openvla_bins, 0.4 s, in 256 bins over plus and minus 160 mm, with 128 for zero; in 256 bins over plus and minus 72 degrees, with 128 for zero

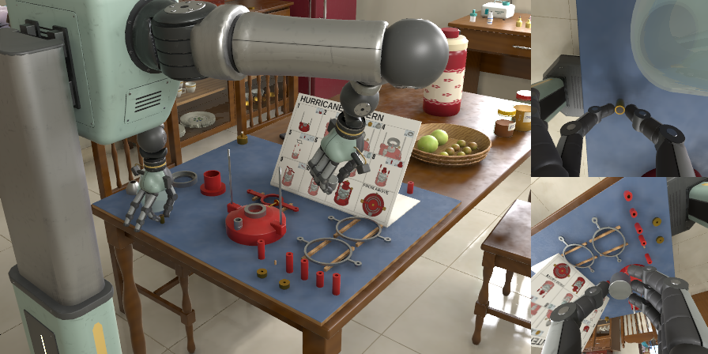R 150 4 1331, -15 69 71, -88 23 -41, 27, tips 0 -22 145, 23 20 147, 0 23 147, -23 20 147. L -293 106 1661, 3 89 45, 66 -36 66, 13, tips 0 17 145, 23 -101 130, 0 -14 146, -23 -101 130. Base. Camera 863, -3 -90 -44

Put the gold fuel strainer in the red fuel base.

128 128 128 128 128 128 24 128 128 128 128 128 128 128 128 128 128 128 128 128 128 128 128 128 128 0 128 122 126 128 133 131 128 135 125 128 132 132 128 128 128
